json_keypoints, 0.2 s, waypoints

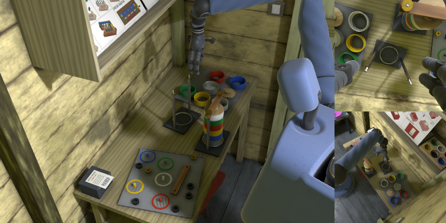R 749 -247 408, 0 1 -100, -43 91 1, 104, tips 0 -64 177, 15 63 178, -15 62 178. Base. Camera -272 932 1432, 56 -52 -65, -71 -70 -5
{"arm": {"points": [749.3, -248.6, 527.9, 775.4, -303.7, 407.3, 722.6, -191.2, 408.5], "thumb": [0.0, -64.4, 176.9], "index": [15.2, 62.6, 178.1], "middle": [-15.2, 62.2, 178.1]}, "base": [0.0, 0.0, 0.000]}

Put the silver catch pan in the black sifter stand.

{"arm": {"points": [767.2, -288.2, 498.7, 796.9, -342.5, 378.5, 737.7, -233.1, 378.8], "thumb": [0.0, -64.6, 176.9], "index": [15.2, 62.6, 178.0], "middle": [-15.2, 62.6, 178.0]}, "base": [0.0, -0.1, 0.000]}
